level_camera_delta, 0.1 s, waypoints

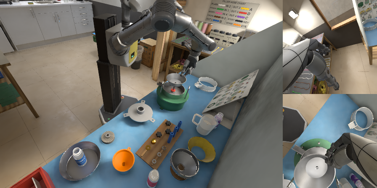R 315 473 782, -46 74 -49, 50 67 55, 0, tips 17 42 134, 25 56 135, 5 54 135, -11 47 60. L 377 267 1538, 0 100 0, -96 0 29, 104, tips 9 10 133, 25 -112 135, 7 -113 135, -11 -113 131. Base. Camera 1464, 4 65 76, 100 -7 0

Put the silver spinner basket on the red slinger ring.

R500502500500500500500t496521492i498491496m500491495r500500500 L500500500500500500500 B500501501
